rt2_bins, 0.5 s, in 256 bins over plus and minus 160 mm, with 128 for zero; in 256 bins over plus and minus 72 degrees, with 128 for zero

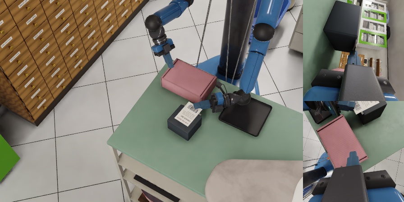R 528 -93 960, 23 52 -82, 92 -40 0, 0. L 642 108 896, 68 -74 0, 0 0 100, 0. Base. Camera 1505 512 2324, -45 -35 -82, -52 85 -7

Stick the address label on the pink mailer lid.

0 131 134 130 128 128 128 255 97 135 170 128 128 128 255 128 128 128
